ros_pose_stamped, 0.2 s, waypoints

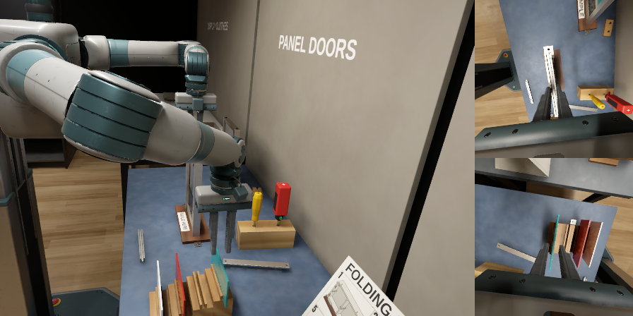R 492 -390 173, 0 0 -100, -100 -2 0, 26. L 475 -11 322, -1 1 -100, 100 2 -1, 13. Base. Camera 318 -1051 676, 27 90 -35, 96 -26 8
right_pose: {position: {x: 0.4917, y: -0.3904, z: 0.1733}, orientation: {x: -0.713, y: 0.701, z: 0.000, w: 0.002}}
right_gripper: {position: 0.0259}
left_pose: {position: {x: 0.4754, y: -0.0107, z: 0.3220}, orientation: {x: -0.701, y: -0.713, z: 0.000, w: 0.005}}
left_gripper: {position: 0.0134}
base: {forward: 0.0000, left: 0.0000, turn_left: 0.000}

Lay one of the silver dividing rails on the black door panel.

right_pose: {position: {x: 0.4917, y: -0.3904, z: 0.1734}, orientation: {x: -0.713, y: 0.701, z: -0.001, w: 0.002}}
left_pose: {position: {x: 0.4761, y: -0.0108, z: 0.3152}, orientation: {x: -0.701, y: -0.713, z: 0.002, w: 0.001}}
left_gripper: {position: 0.0000}
base: {forward: -0.0001, left: -0.0002, turn_left: 0.000}
